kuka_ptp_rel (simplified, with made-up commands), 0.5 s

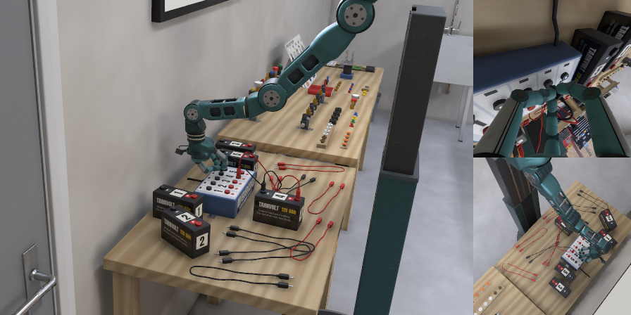R joints -5 32 46 1 -82 128, 474 -35 101, -40 -53 -75, -37 -65 66, 6, tips 0 -1 147, 14 8 150, -14 8 150. Torso joints 843. Base. Camera -56 1632 888, 25 -89 -39, -95 -30 6

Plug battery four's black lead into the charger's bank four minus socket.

PTP_REL {A1 10.93, A2 -14.67, A3 32.71, A4 19.24, A5 -4.69, A6 -7.94}
GRIP(15.0)
SET_thumb({thumb_x 0.0, thumb_y -11.2, thumb_z 4.1})
SET_index({index_x 1.0, index_y 0.2, index_z 0.2})
SET_middle({middle_x -2.3, middle_y 1.3, middle_z 2.1})
